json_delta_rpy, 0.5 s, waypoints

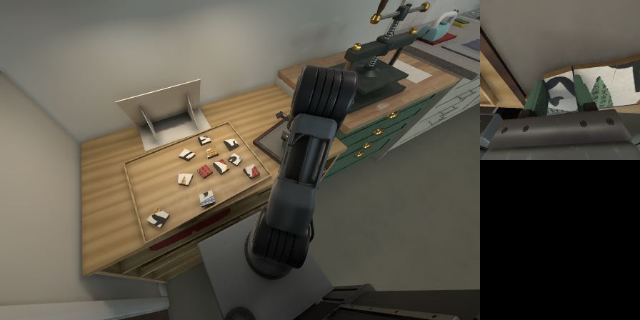R 382 -313 44, 0 0 -100, 26 -97 0, 44. Base. Head -27 54. Camera 5 133 666, 52 -27 -81, -46 -89 0

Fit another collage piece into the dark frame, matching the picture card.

{"arm": {"position": {"x": -2.1, "y": -4.1, "z": -1.8}, "rotation": {"roll": 0.0, "pitch": 0.0, "yaw": -0.5}, "grip": 0.63}, "base": {"forward": 0.1, "left": 0.0, "turn_left": 0.0}}
